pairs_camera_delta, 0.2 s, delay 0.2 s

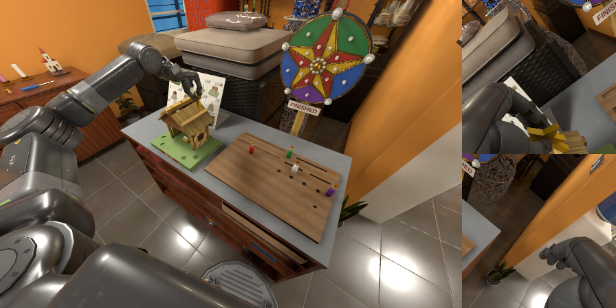R 505 -8 203, 1 68 73, 50 -64 59, 96, tips 15 -12 123, 21 106 124, 4 106 125, -13 107 122, -28 104 102. L -143 -235 632, 14 55 82, -59 72 -38, 3, tips 15 -37 124, 24 -54 126, 6 -57 125, -10 -43 56, -22 -41 51. Base. Head 20 46. Camera 607, -1 -68 -73

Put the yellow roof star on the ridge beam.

R: position x=+0 y=+0 z=+0 | L: position x=-80 y=-60 z=+19 rotation rx=+0.2 ry=-0.2 rz=+0.1 grip=-3 thumb thumb_x=+2 thumb_y=-16 thumb_z=-5 index index_x=-2 index_y=+9 index_z=-3 middle middle_x=+0 middle_y=+6 middle_z=-3 ring ring_x=+0 ring_y=+0 ring_z=+0 little little_x=+0 little_y=+0 little_z=+0 | head pan=-0.1 tilt=-0.1
